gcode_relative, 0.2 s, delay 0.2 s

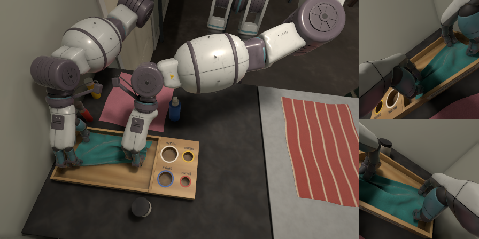R 816 -451 29, 0 0 -100, 100 7 0, 57, tips 22 29 153, 30 106 155, 6 106 154. L 777 -266 28, 0 0 -100, -100 -1 0, 18, tips 22 -44 153, 30 -79 154, 6 -85 153. Base. Camera 970 -109 625, -49 -7 -87, -21 98 4

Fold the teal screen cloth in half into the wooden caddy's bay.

T1 G91 G1 X0.0 Y0.0 Z0.0 A0.0 B0.0 C0.0 S58.5
T2 G91 G1 X0.0 Y0.0 Z0.0 A0.0 B0.0 C0.0 S31.4
T2 M100 (index) 0.0 -5.7 0.2
T2 M100 (middle) 0.0 -1.8 0.0
